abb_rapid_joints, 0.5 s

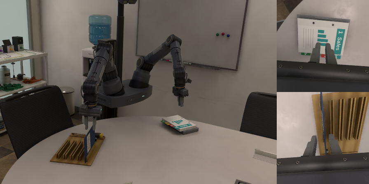R joints 35 41 -28 63 7 63 -1, 394 -645 168, 0 0 -100, -83 -56 0, 30. L joints -18 55 11 79 -42 64 -58, 529 31 171, 5 17 -98, 95 -30 0, 12. Torso joints 540. Base. Camera 1500 -1588 836, -61 73 -30, 76 65 5
T_ROB_R: MoveAbsJ [35.5,41.3,-28.1,62.6,7.3,62.8,-1.1], vmax, fine, tool0;
T_ROB_R: g_MoveTo 29.6;
T_ROB_L: MoveAbsJ [-18.5,55.5,10.6,79.1,-41.6,64.0,-58.1], vmax, fine, tool0;
T_ROB_L: g_MoveTo 11.9;
Set_torso [540.1];
Set_base [0.0,0.0,0.0];

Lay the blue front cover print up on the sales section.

T_ROB_R: MoveAbsJ [36.1,44.7,-28.9,63.3,9.7,59.0,-2.4], vmax, fine, tool0;
T_ROB_L: MoveAbsJ [-18.5,55.4,10.6,79.1,-41.6,64.0,-58.1], vmax, fine, tool0;
Set_base [-0.2,0.0,0.0];
